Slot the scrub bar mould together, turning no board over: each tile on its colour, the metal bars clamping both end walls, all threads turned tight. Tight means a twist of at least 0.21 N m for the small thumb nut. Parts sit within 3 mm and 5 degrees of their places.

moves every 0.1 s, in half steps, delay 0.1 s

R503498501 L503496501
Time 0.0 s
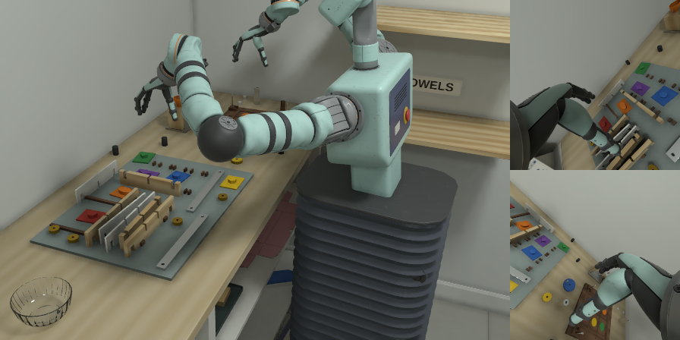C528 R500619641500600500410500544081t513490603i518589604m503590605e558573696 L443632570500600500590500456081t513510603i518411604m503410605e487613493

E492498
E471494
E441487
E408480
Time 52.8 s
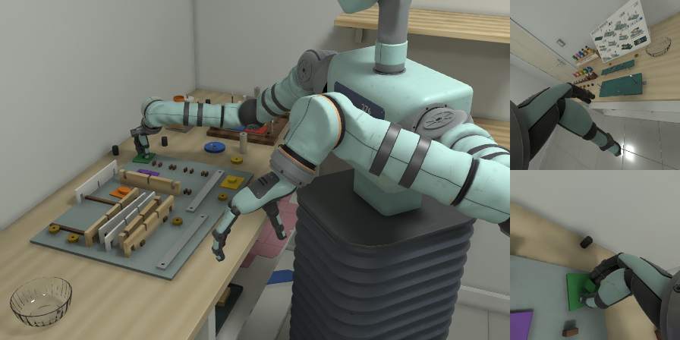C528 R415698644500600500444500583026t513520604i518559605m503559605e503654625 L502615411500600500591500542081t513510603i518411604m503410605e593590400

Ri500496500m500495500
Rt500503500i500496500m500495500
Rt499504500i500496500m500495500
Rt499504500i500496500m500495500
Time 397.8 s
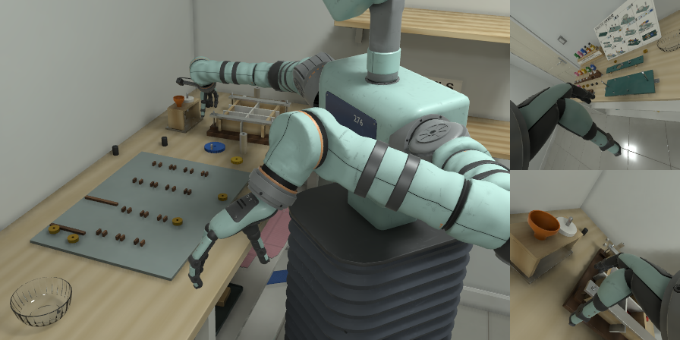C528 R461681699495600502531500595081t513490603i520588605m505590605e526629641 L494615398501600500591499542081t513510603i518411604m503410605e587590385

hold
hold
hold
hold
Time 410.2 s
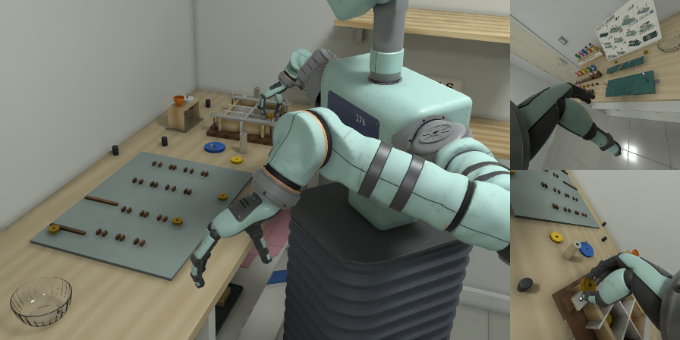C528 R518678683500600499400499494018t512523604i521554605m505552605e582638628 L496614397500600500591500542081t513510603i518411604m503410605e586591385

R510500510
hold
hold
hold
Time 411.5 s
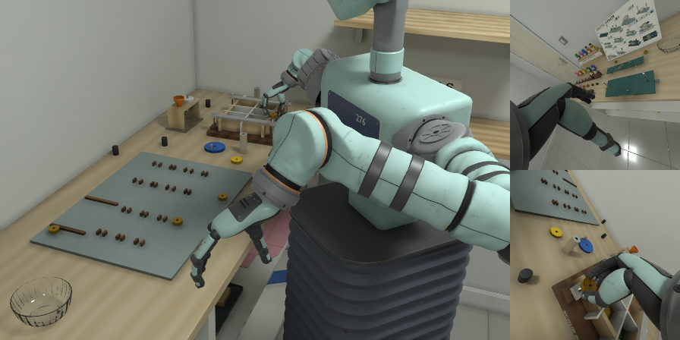C528 R519678685500600500400500494018t513523604i521555605m505552605e582637629 L496615397500600500591500542081t513510603i518411604m503410605e586591385

R500498500496500499500
R500500500493498499500
R500502500
R500502500
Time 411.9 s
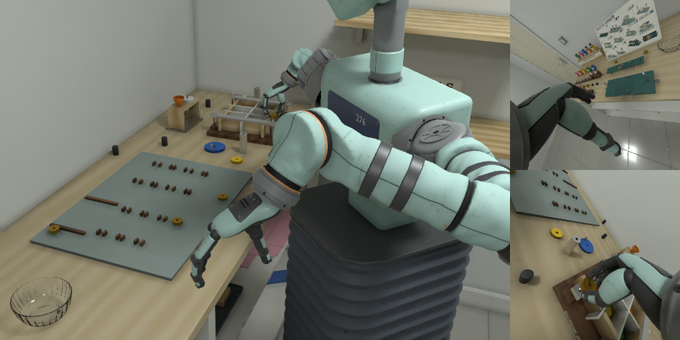C528 R519679685500600496400500493018t513523604i521555605m505552605e580637629 L496615397500600500591500542081t513510603i518411604m503410605e586591385

R500502500
R501502498
R500502497
R498500499
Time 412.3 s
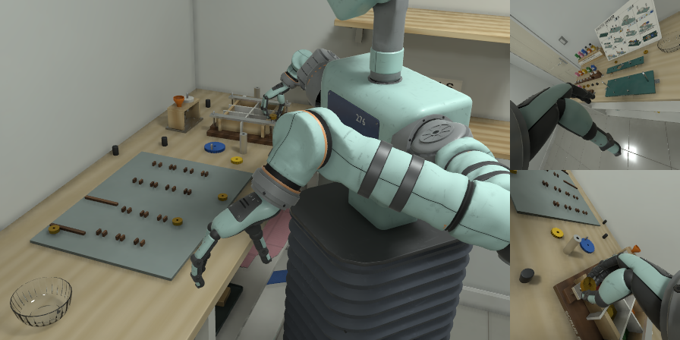C528 R520680685501600496400500493018t513523604i521555605m505552605e580638629 L496615397500600500591500542081t513510603i518411604m503410605e586591385

R500498500
hold
hold
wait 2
R500500500i497484494
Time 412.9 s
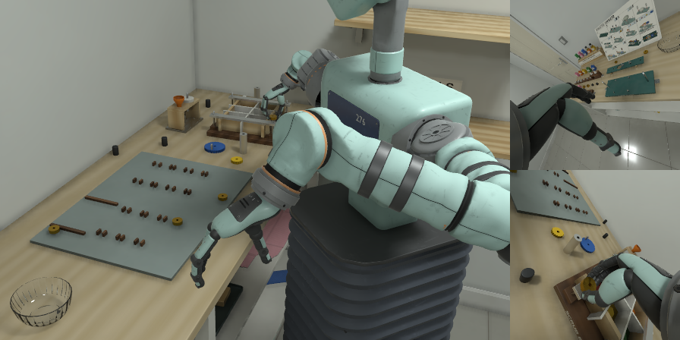C528 R519680685501600496400500493018t513523604i521555605m505552605e580638629 L496615397500600500591500542081t513510603i518411604m503410605e586591385

R500504500498500499500
R500504500
R502504501497500500500
R502504501
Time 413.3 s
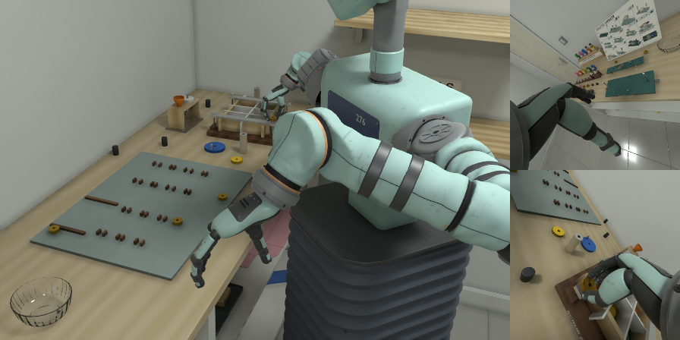C528 R519682685501600495400500493018t513523604i521555605m505552605e579638630 L496615397500600500591500542081t513510603i518411604m503410605e586591385

R501500498
hold
hold
R503496500500518497500t503520493i497488496m500493497
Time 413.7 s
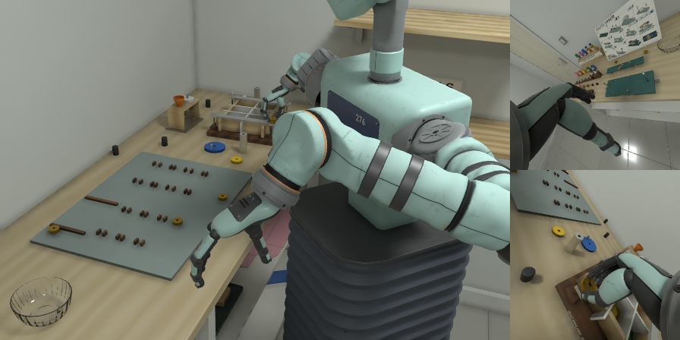C528 R519682685501600495400500493018t513523604i521555605m505552605e579638630 L496615397500600500591500542081t513510603i518411604m503410605e586591385

R503496500500538497500t501507498i499496499m500498499
R501496498500560497500t500499500i500501500m500501500
R501496498501580496500e536520462
R501496498501590496500t500501500m500499500e524532460
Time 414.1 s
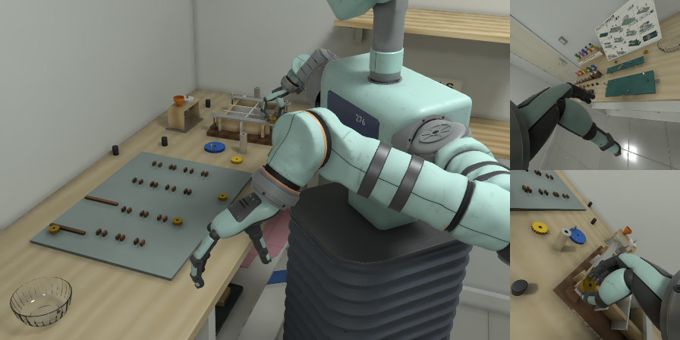C528 R520682685502600494407504536022t512521604i521556606m505554605e586640624 L496615397500600500591500542081t513510603i518411604m503410605e586591385

R500498500501592496500i500499500
R498498499501592496500t501505499i499497499e505518481
R498496499501590496500t502510498i498495499m500497499
R498498499501590496500t503515497i498494499m500495498e475524503
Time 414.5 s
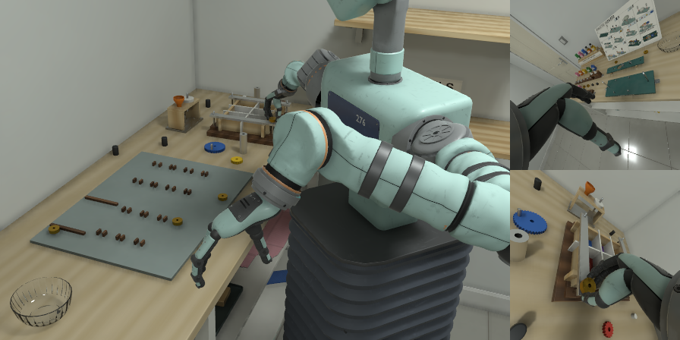C528 R520682685501600494445506583021t511521605i521556605m505554605e588644620 L496615397500600500591500542081t513510603i518411604m503410605e586591385

R497498500502592494500i499494499
R497498500502592494500
R496498502501590493500t504512497i499496498e428536516
R496498502499586494500t504510498i499497499m500498499e422530520
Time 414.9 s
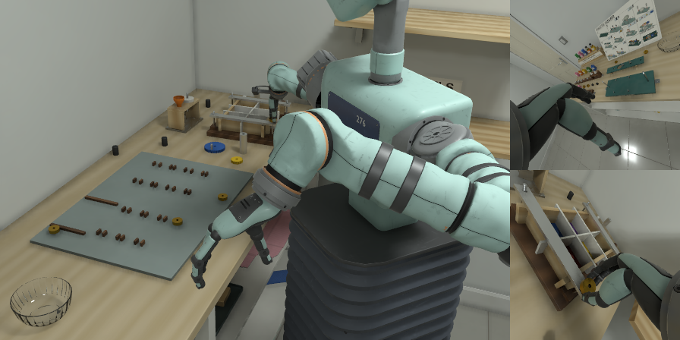C528 R520682684500600495520505598020t510521605i520554605m506553605e576652622 L496615397500600500591500542081t513510603i518411604m503410605e586591385

R496498502499576494500t505508498i500499499
R497496503501544496500i500499500
R497496503500514497500m500498499
R497498503t506512498i500498500m499497499
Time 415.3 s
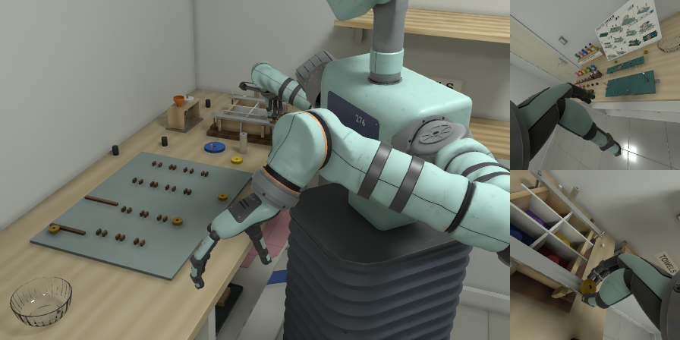C528 R520682684500600495553504585021t510520605i520555605m506553605e566656624 L496615397500600500591500542081t513510603i518411604m503410605e586591385

Rt506513497i500497499
R497498503498498499500t504510498m500497499
R497498500500484500500t501503500i500499500m501499500
R496498499499464502500t500499500i500501500m501501500
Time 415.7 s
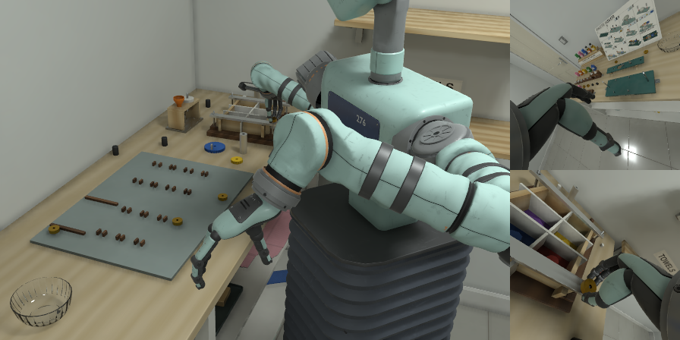C528 R520682684500600496549504587021t510521605i520554605m505554605e567655624 L496615397500600500591500542081t513510603i518411604m503410605e586591385

R496498499497434503500t500498500i500502500m500502500
R498498499496410505500t500497500i500502500m500502500
R501498498498400506500t500497500i500503500m500502500
R501498498499398507500t500497500i500504500m500503500
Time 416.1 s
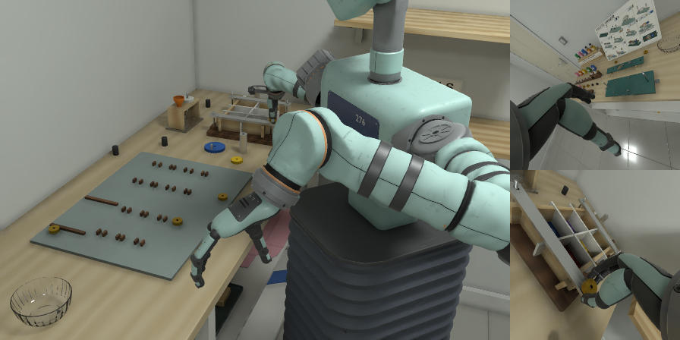C528 R519682684501600494490506599026t510518605i520557605m505557606e582647622 L496615397500600500591500542081t513510603i518411604m503410605e586591385

R500496500499398507500m500503499e535488482
R500496500498400506500t501499500e514498488
R500500500498400506500t502501500m500502500
R502500501498398506500e491482521
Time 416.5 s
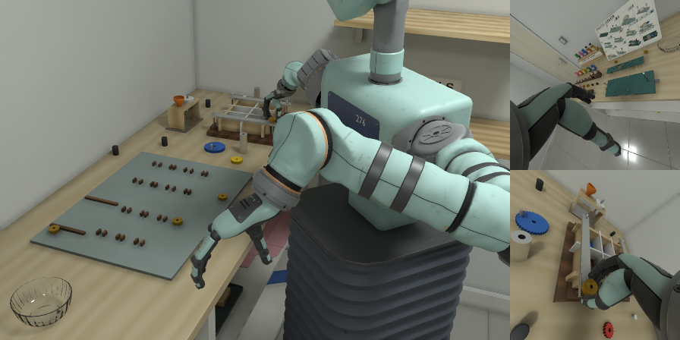C528 R519682684502600494424505564031t511517605i520560605m505560605e588643621 L496615397500600500591500542081t513510603i518411604m503410605e586591385

R502498501498400506500
R499496502498400509500t501501500e456488542
R499496502499400507500
R498498499499398504500
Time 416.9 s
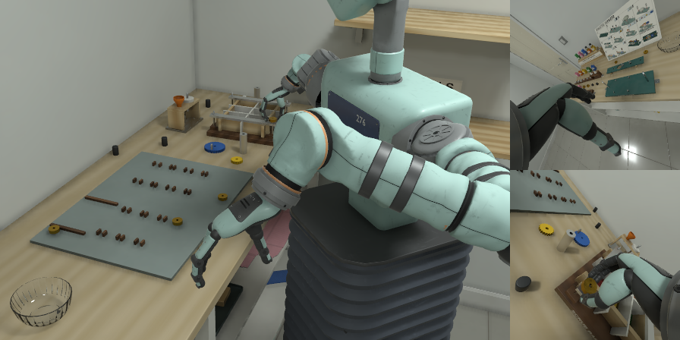C528 R520682684501600495400501493030t512518605i520560605m505561605e579640629 L496615397500600500591500542081t513510603i518411604m503410605e586591385

R498498499499398504500
R498496499499402504500
R498496499499416504500
R500496500500434503500
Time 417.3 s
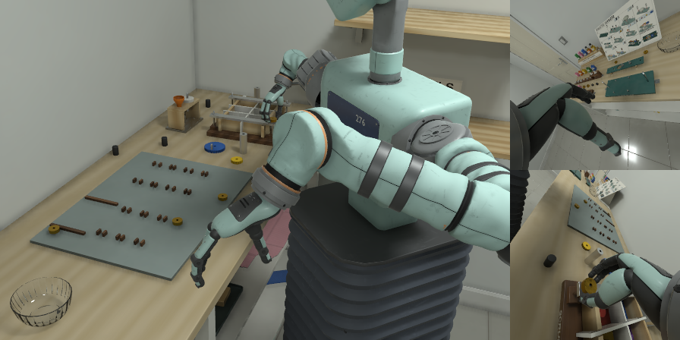C528 R519682684500600494430496429030t512518605i520560605m505561605e561632640 L496615397500600500591500542081t513510603i518411604m503410605e586591385

R501496498500462500500
hold
R501496498501498498500
hold
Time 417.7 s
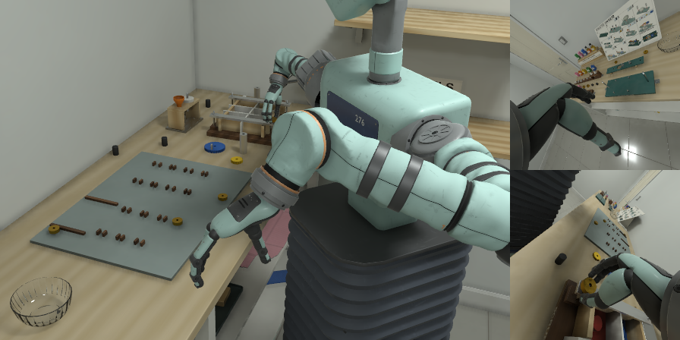C528 R519682684501600495443496418030t512518605i520560605m505561605e556630642 L496615397500600500591500542081t513510603i518411604m503410605e586591385

R501496498t500504500i500497500m500497500
R501496498500502500500t500506500i500495500m500495500
R501498498500508500500t500506500m500495500
R500498497500520500500t500504499i499499500m500499499
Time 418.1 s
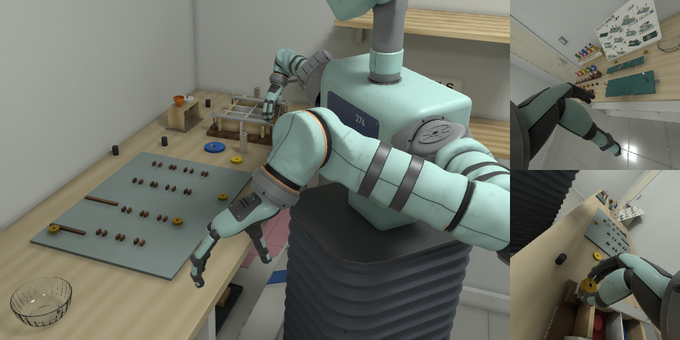C528 R519682684501600495441496419023t512521605i521557605m505557605e557631641 L496615397500600500591500542081t513510603i518411604m503410605e586591385

R500498497500536497500t501514496i499495499m500495498
R501498498501564496500t503524491i498490497m500491496e561528472
R501498498501586496500t504527489i498488496m499489495
R503496497501596496500t506527490i498487496m499489496
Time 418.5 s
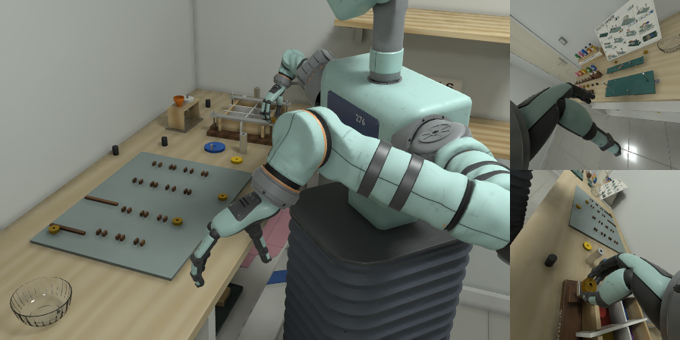C528 R519683685502600495412499453018t510524604i520556605m505554604e569636636 L496614397500600500591500542081t513510603i518411604m503410605e586591385

R501496496501598496500t506524491m500490497
R498496496503598497500t507523492m500491497e567528446
R498496496503598497500t507521493i499489497m500493498
R500496497501598496500t507518494i499492498m500495498e547512458
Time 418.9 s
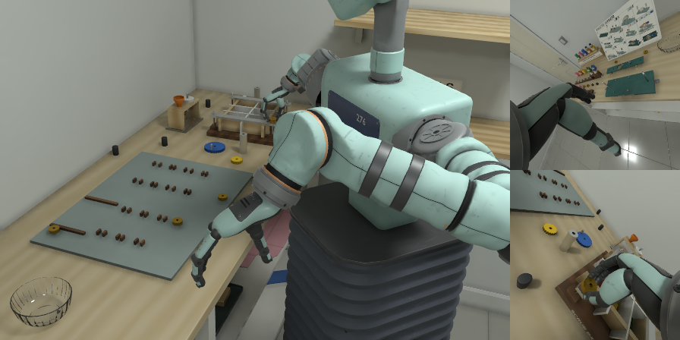C528 R520683684502600494404503526018t509524604i520555605m505554604e584640625 L496615397500600500591500542081t513510603i518411604m503410605e586591385

R498496496501598496500t507515496i499493498m500496499e521530461
R498496496501598496500t507512497i498495499m500497499e502538468
R497496497501598496500t506510497m500498499
R495496496502598494500t506510498i499495499e476526498
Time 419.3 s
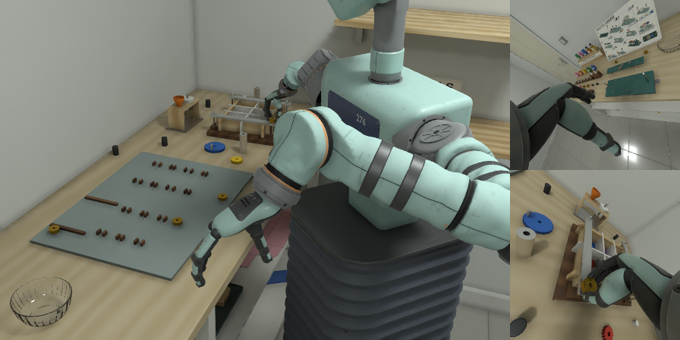C528 R520682684501600494447506584020t511523604i520556605m505554604e586646619 L496614397500600500591500542081t513510603i518411604m503410605e586591385

R495496496502600494500t505510498
R496498499502600494500t505513497i499493498m500496499e439538512
R496498499501598493500t505514496m500495498e428532519
R497496500501590493500
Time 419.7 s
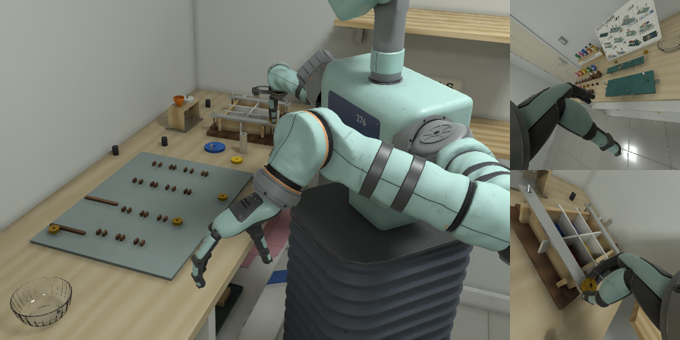C528 R520682684500600494510506599020t512523604i520556605m505555605e579652620 L496615397500600500591500542081t513510603i518411604m503410605e586591385

R496496502502576494500t505513497i499492498
R497496500501546496500t505513496
hold
hold
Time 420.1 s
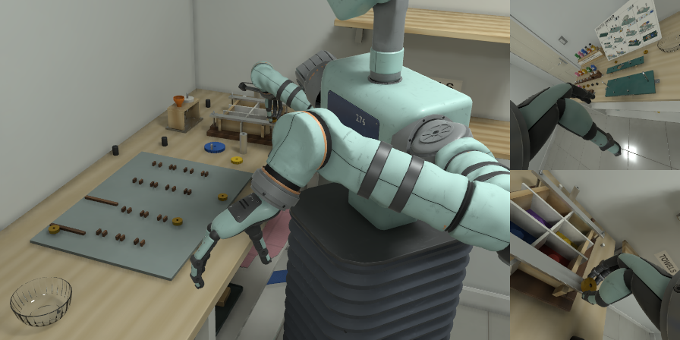C528 R520682684500600495553505585020t512523604i520556605m505555604e563659621 L496615397500600500591500542081t513510603i518411604m503410605e586591385

hold
R500498500500500500500
hold
hold
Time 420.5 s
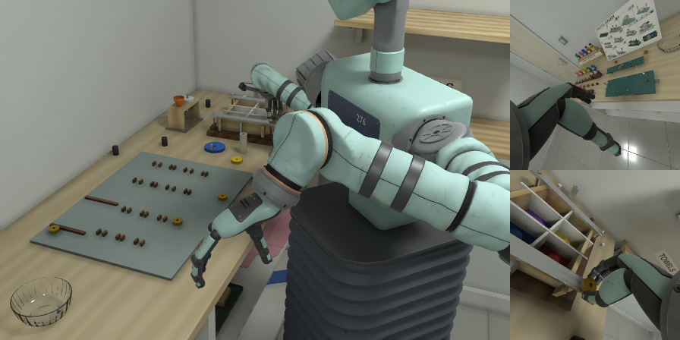C528 R520682684500600495553504585019t512524604i520557605m505555604e564659621 L496615397500600500591500542081t513510603i518411604m503410605e586591385

hold
R500498500500500500500
hold
hold
hold
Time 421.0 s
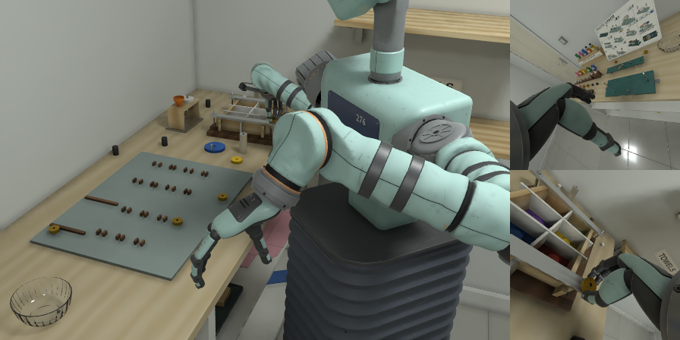C528 R520682684500600495553504585019t513524604i520557605m505555604e564659621 L496615397500600500591500542081t513510603i518411604m503410605e586591385

R500498500
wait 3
R499496502500484500500t503511497i499493498m500496499
R496496502499464502500t501504499i500497499m500499499
R496498502497436503500t500499500i500501500m500501500
R497498503499410504500t500499500i500501500m500501500
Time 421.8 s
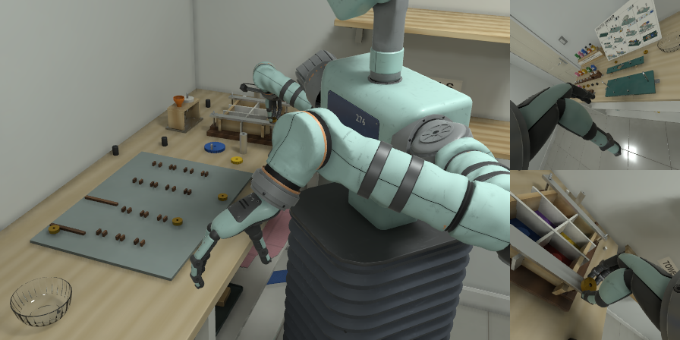C528 R520682684500600494536505593021t512523604i520557605m505555604e573654622 L496615397500600500591500542081t513510603i518411604m503410605e586591385

R499498502498400506500t501498500i500502500m500502500
R498496499499400507500t501498500i500502500m500502500
R500496500499400507500t500497500i500503500m500502500e546470488
R502496501499398507500t500498500i500502500m500502500
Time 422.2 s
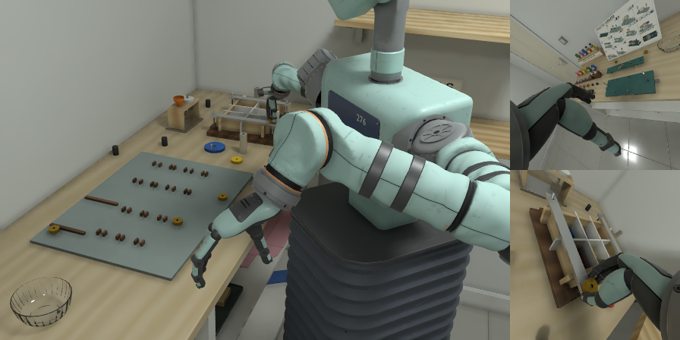C528 R519682684502600494462506592026t513520604i520559605m505558605e587645620 L496615397500600500591500542081t513510603i518411604m503410605e586591385

R502498501499400507500m500501500e510476510
R502498501498400506500
R502498501498400506500e472488531
R500498500499400507500t500499500m501501500
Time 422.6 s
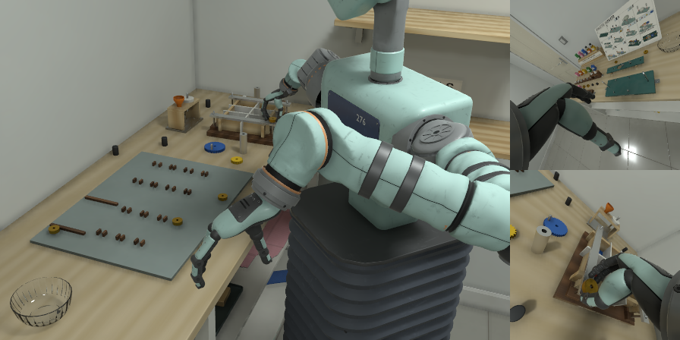C528 R520682684502600494408504540029t513519604i520561605m505559605e585640624 L496615397500600500591500542081t513510603i518411604m503410605e586591385

R498498499499398507500
R497496500498400506500m500501501
R498496499499400504500
R500496500499402504500
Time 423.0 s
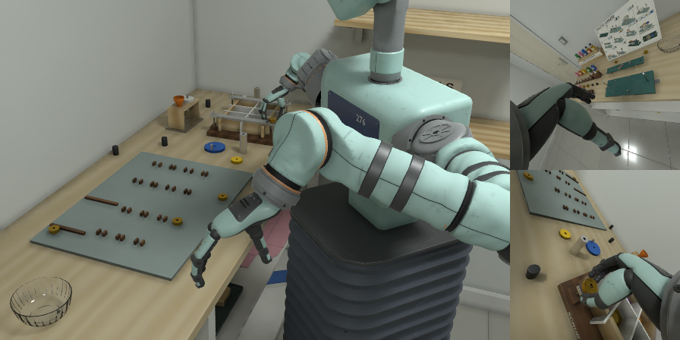C528 R519683684501600494406499465030t513518604i520561605m505560605e571635635 L496615397500600500591500542081t513510603i518411604m503410605e586591385

R500496500499414504500
R498496499500432503500
R500496497502462501500
R501496498501488498500
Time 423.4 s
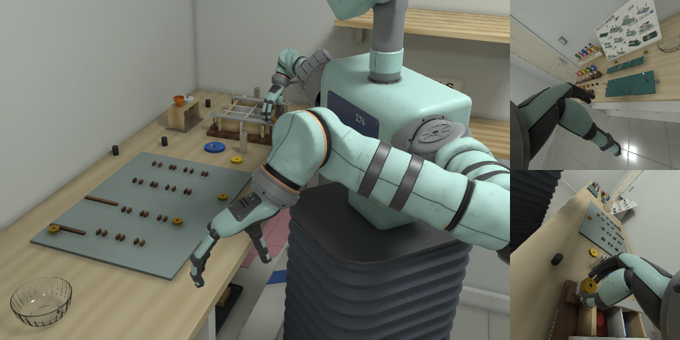C528 R519683684500600494441495419030t513518604i520561605m505561606e557630642 L496615397500600500591500542081t513510603i518411604m503410605e586591385

hold
hold
hold
hold
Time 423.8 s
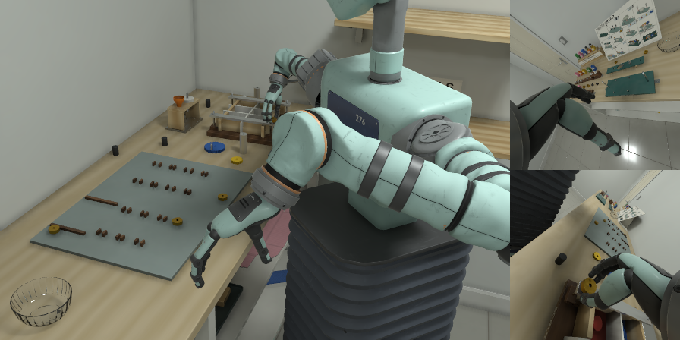C528 R519682684501600495443496418030t513518604i520561605m505561606e556630642 L496615397500600500591500542081t513510603i518411604m503410605e586591385

R501498498500502500500t500505500i500495500m500494500
R501496498500506500500
R501496498501520498500t500505500i500495500
R501496498500536497500t500503499i499499499m500499499
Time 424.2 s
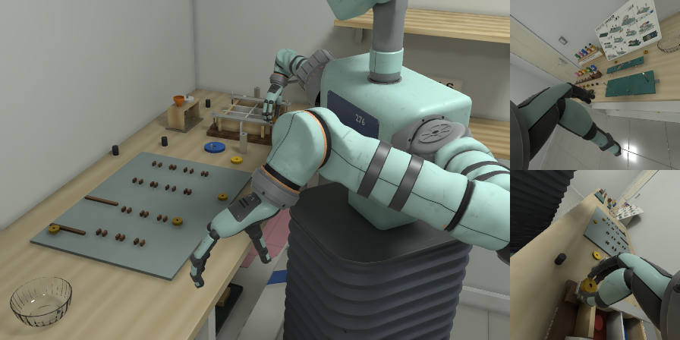C528 R519682684501600495437497422023t513521605i520557605m505556606e559631641 L496615397500600500591500542081t513510603i518411604m503410605e586591385

R501498498500562497500t501515496i499494498m500494497e561528469
R501498498501586496500t503524491i498489496m500489494
R501496498501596496500t505529489i498487496m500488495
R503496497501598496500t506527489
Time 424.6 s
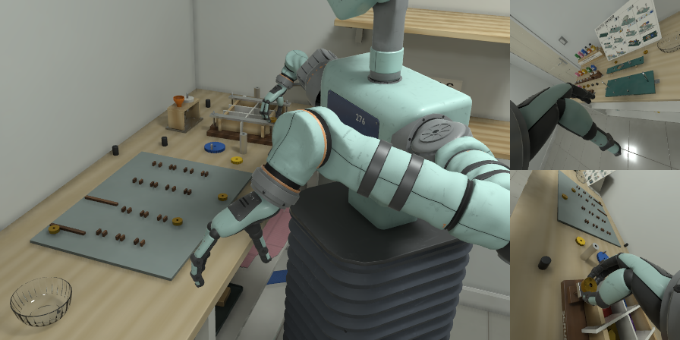C528 R519683684502600494405500470018t510524604i520555604m505554604e574636633 L496614397500600500591500542081t513510603i518411604m503410605e586591385

R501496496503600497500t506527489i498486496m499488496
R500496497503600497500t506525490i498487496m499489496e559518450
R498496496501598496500t506523491i498488496m499490496e535532454
R498496496501598496500t507520493i499490497m500492497e520532462
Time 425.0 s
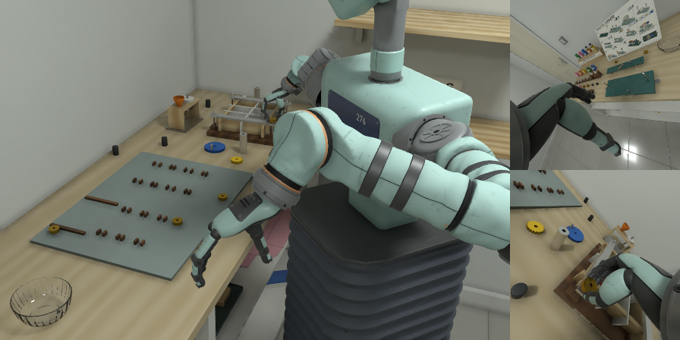C528 R520683684502600494410504544018t510524604i520555605m505553604e586641623 L496615397500600500591500542081t513510603i518411604m503410605e586591385

R498496496501598496500t507517495i499492498m500493498e510526472
R497496497501598496500t506515495i499493498m500495498
R497496497501598496500t506513496i499494498m500495498
R497496497502598494500t505512497i499494499m500496499e460530509
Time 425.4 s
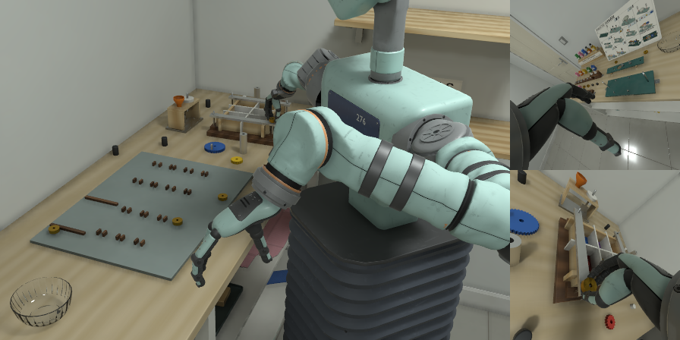C528 R520683684500600494455506589019t511523604i520556605m505554605e587645619 L496614397500600500591500542081t513510603i518411604m503410605e586591385

R496496499501598493500
R494496498501598493500t504515496i499492498m500495498
R496496499501590493500e422530520
R496496499501576493500t505514496i499493498
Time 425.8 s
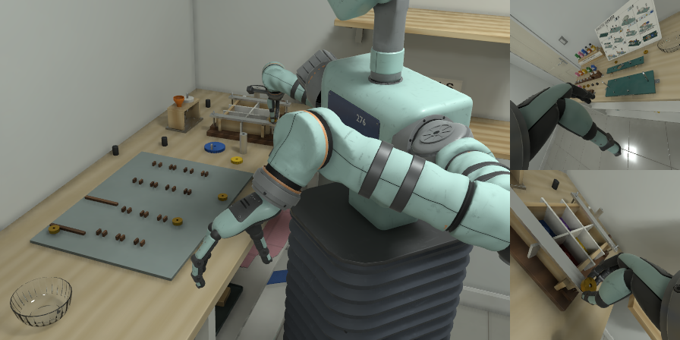C528 R520683684500600494535506594019t512523604i520555605m505554605e572653623 L496615397500600500591500542081t513510603i518411604m503410605e586591385

R496496499501546496500
hold
R497496500
hold
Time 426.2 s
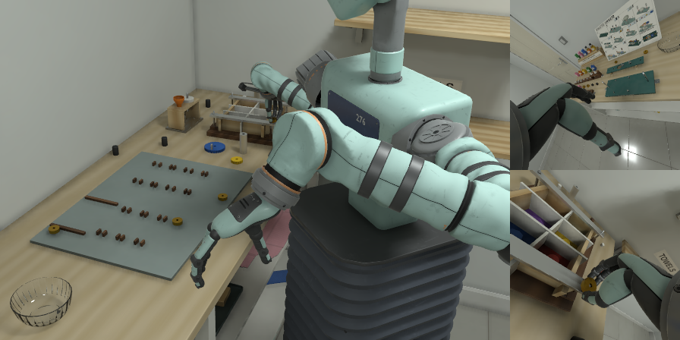C528 R520683684500600495553504585019t512523604i520556605m505554605e565656623 L496615397500600500591500542081t513510603i518411604m503410605e586591385

R500498500500500500500
hold
hold
hold
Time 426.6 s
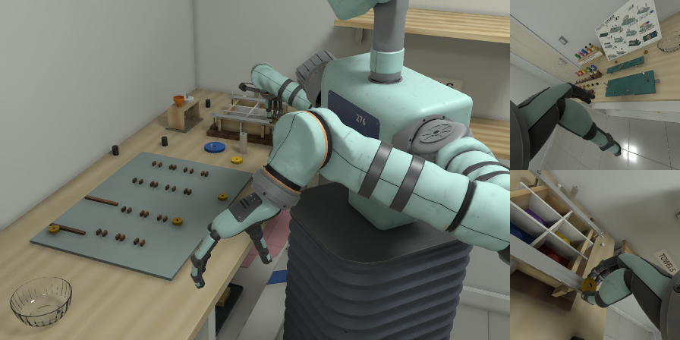C528 R520683684500600495553504585019t512523604i520556605m505554605e566657623 L496615397500600500591500542081t513510603i518411604m503410605e586591385

R497496500498484499500t504513496
R496496502497464500500t502505499i499497500m500498500
R496496502497436503500t500499500i500501500m500501500
R497498500498410506500
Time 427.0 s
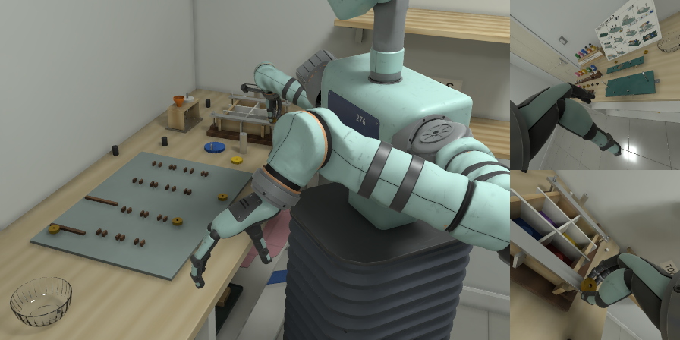C528 R520683684501600494528505596021t512522604i520557605m504554605e574652623 L496615397500600500591500542081t513510603i518411604m503410605e586591385

R497498500498398506500t500498500i500502500m500502500
R498498499499398507500t500498500i500502500m500502500
R498496499499400507500t500497500i500503500m500503500e538484482
R498496499499400507500e514498488
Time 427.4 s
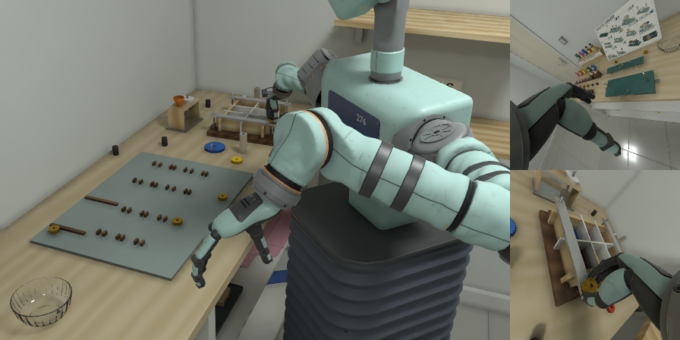C528 R519682684501600494453506588026t512520604i520559605m504558605e587644620 L496615397500600500591500542081t513510603i518411604m503410605e586591385

R500498500499400507500i500500499m500501499e503490505
R502498501499400507500i500499500m500502500e488486521
R502498501499398504500
R499498502501398506500m501501500e456484545
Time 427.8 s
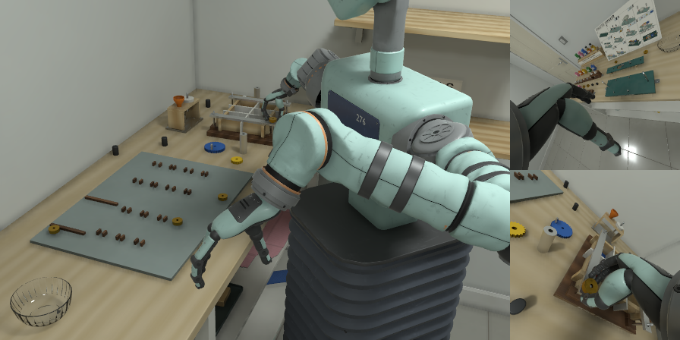C528 R520683684502600494405503531029t512518604i520560605m504560605e585641624 L496615397500600500591500542081t513510603i518411604m503410605e586590385

R497498500499400507500i500501500
R498498499498400506500
R498496499499398504500m500501500
R498496499499402504500
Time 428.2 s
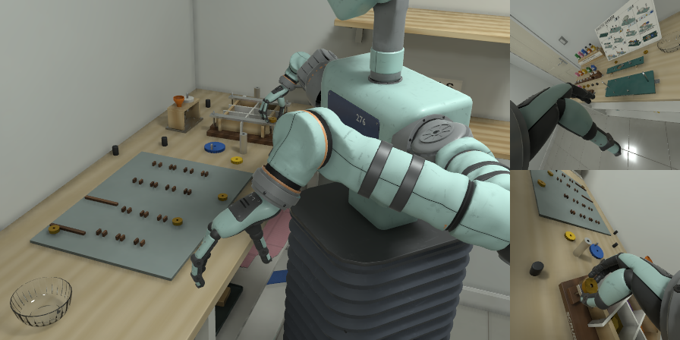C528 R520683684501600494407499464029t512518604i520560605m505560605e575638632 L496615397500600500591500542081t513510603i518411604m503410605e586591385

R498496499499416504500
R500496500500432503500
R501496498500462500500
R501496498501488498500
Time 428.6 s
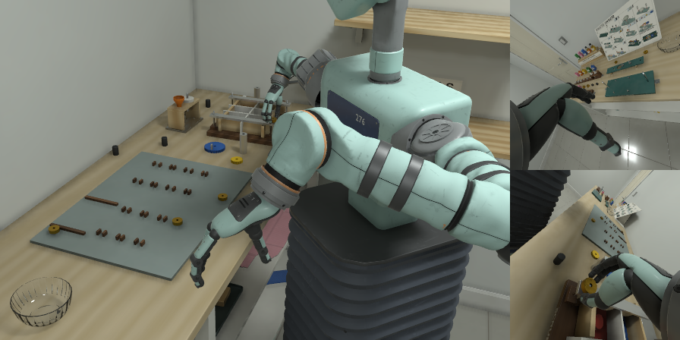C528 R519683684500600494442495419030t512518604i520561605m505561605e558631641 L496615397500600500591500542081t513510603i518411604m503410605e586591385

hold
hold
R501496498
hold
